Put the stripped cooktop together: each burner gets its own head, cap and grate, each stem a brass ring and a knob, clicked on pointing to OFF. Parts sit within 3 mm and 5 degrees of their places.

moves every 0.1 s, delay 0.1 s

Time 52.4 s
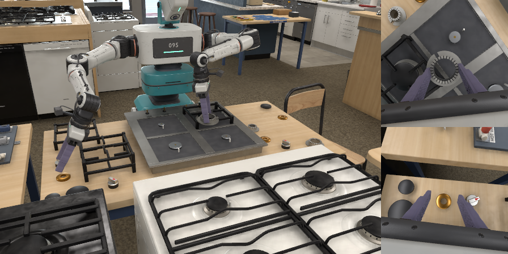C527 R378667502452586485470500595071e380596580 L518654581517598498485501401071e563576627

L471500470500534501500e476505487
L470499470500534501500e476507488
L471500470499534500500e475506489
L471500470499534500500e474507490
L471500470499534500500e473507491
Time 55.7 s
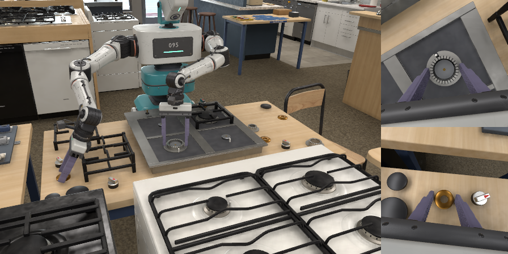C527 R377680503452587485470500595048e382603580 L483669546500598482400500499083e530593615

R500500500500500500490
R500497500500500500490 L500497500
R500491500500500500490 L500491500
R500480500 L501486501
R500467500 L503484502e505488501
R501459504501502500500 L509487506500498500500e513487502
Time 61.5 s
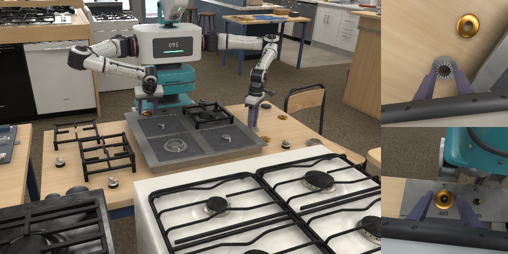C527 R443668627484587548595500531062e384587579 L575680612500600500446500416043e601591679

R499486499 L498483500500499500500
R497476494500497500500 L495471499500496500500
R495473486500493500500 L488461498500491500500
R491479474500487500500 L479457497500484500500
R487487462500482500536 L471461495501477500500
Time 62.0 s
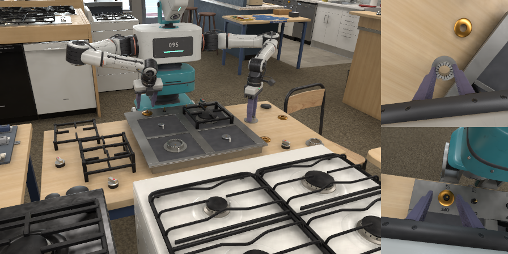C527 R441657623481587546593500538062e382583580 L571666611500600499455500410043e601588680

R483495450500477500500 L463471494501472501500e494484478
R480499443500473501500 L457482493500468501500
R479501440500471501500e509497497 L456492493500466500500
R480501438499471501500e507495498 L456498493500466500500
R481501437499471500500e507490499 L456500493500466501500
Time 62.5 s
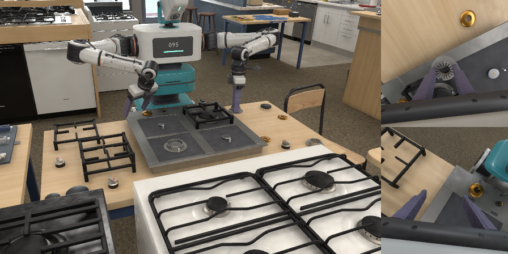C527 R431655594463586533565499576098e383581580 L550654608501600500511500401043e597581668

R481500438499471500500e509488499 L455500493500465501500
R481500437499470501500e506493499 L456500493500465500500
R481501436499470501500e502496500 L456500493500466500500
R482501436498471500500e498498501 L456500492500466501500
R483501437498471500500e498498501 L456500492500465501500
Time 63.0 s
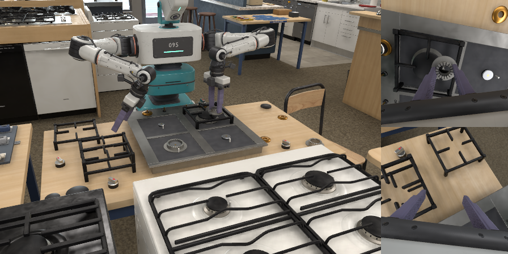C527 R421655560451586510517499599098e386577579 L525655604501600500568500427043e587577648

R483501437499470500500 L456500493499465501500
R483500436499470500500 L456499493499466500500
R484500436498471500500 L456499493500466500500e466493473
R485501436498471500500 L456500493500466501500e463493475
R485501436499470500500 L456500493500466501500e463494478
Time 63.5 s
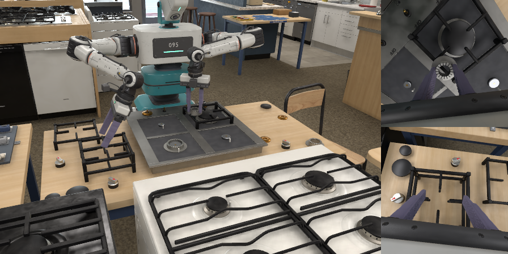C527 R412655526453587483464499593098e384578580 L501654600501600500599499484043e570574632

R485500436499470500500 L456500493500465501500
R486500437498470499500 L456500493499465500500
R487502438498471499500 L457500493499467500500
R487505441498472500500 L458503493500468501500
R489511448498475500500 L462508493500471501500
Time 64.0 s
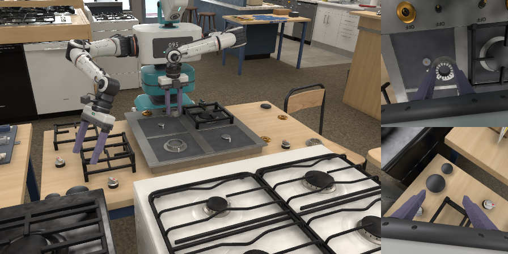C527 R403656493469587462421499561098e383581580 L477655596501600500589499546043e548572621

R492519459498481500500 L470515495500476501500e471504493
R495526472499487500500 L479518497499483501500
R499528484499492500500 L489515498499491500500
R501525493 L496510499500497500500
R500518497 L499504500
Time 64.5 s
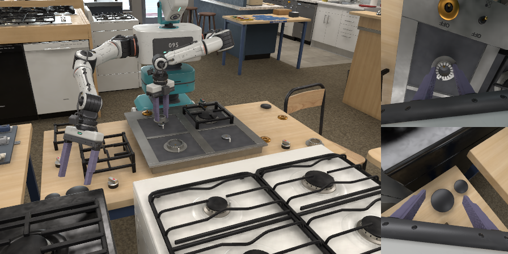C527 R400667477481587455408499539098e389592577 L464662595500600501569499572043e533575617

R500511499
hold
hold
hold
R500504500 L501502499500499501500
R500508501 L502505498500498501500
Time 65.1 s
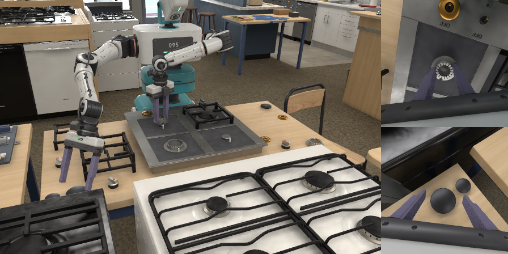C527 R400671476481587454408500538098e390595577 L464663595500600501569500572043e533576617

R500515501 L501507498
R500519501 L500508499
R500516500 L500507500
R501510500 L500506500
R501504500 L500506501
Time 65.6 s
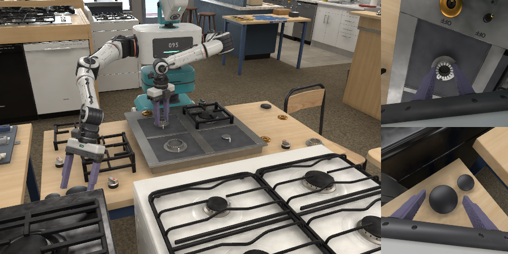C527 R400679477481587454408500538098e391599577 L465667594499600501568500574043e534578616

R500502500e502496500 L500506500
Re501497500 L500504500
L500502500
L500501500
hold
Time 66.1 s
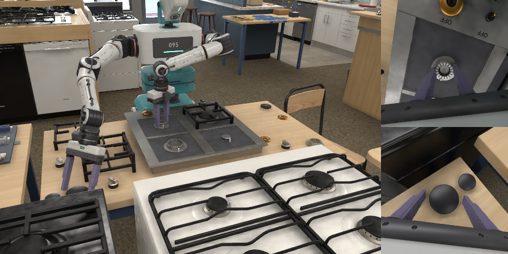C527 R400680477481587454408500538098e392599576 L465669594499600500568500574043e533579616

hold
R500500500500499500460 L500501500500500500512
R500500500500499500460
R500500500500500500460
hold
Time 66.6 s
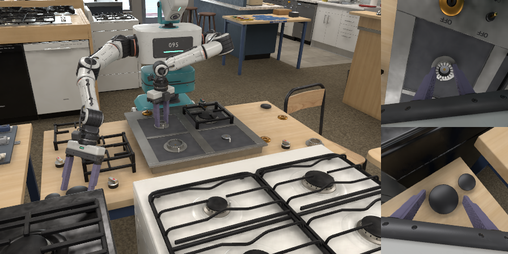C527 R400680477481587454407500538098e392599576 L465669594500600500568500574043e533579616

R500500500500500500460
R500500500500500500460
R500500500500500500490 L500500500
R500500500500500500490
R500496500500500500490 L500497500
R500490500 L500491500
R500478499 L502481500500501500500
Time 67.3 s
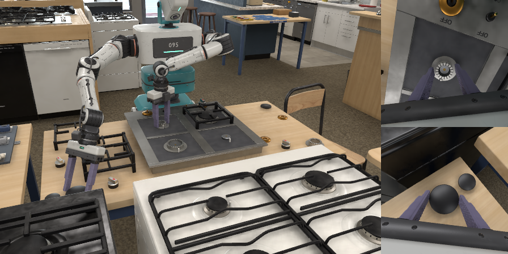C527 R400680477481587454407500538077e392598577 L465669594499600500568500574055e533579616

R500465500 L506472500500503501500
R503457503 L515473499501507501500
R508455507 L527481498502512501500
R517463513e491475504 L540490497502518501519e535497509
R528475522 L552496496502524501500e543501513
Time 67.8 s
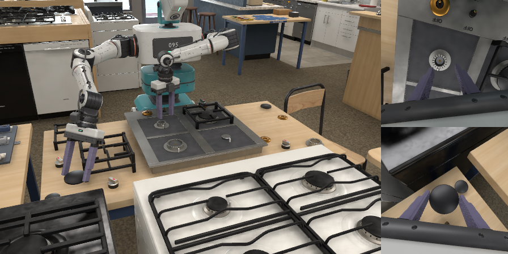C527 R401662478481587454407500538077e386589578 L471657593498600502575500566055e541574619

R537486531 L560499495503527501500e545506516
R544495537 L562501495504529501500e544508519
R548499540 L563501496504529501500e539507520
R550500541 L563500495504529500500
R551500541 L563500495503529500500
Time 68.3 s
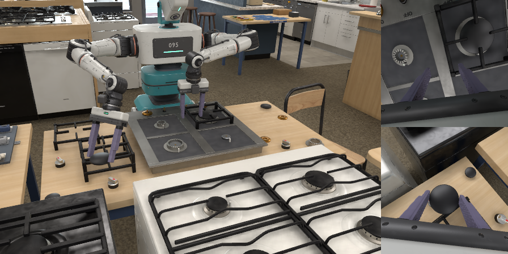C527 R422654495481586453407500538077e384580579 L503656591498600508598501522074e565577628

R551501541 L563500495503529499500
R551500541e526493494 L564501494503529499500e520502517
R550500541e531492494 L564501494503530498500
R550500541e535495494 L565502494503530498500
R550500541e536498495 L564504494503529497500
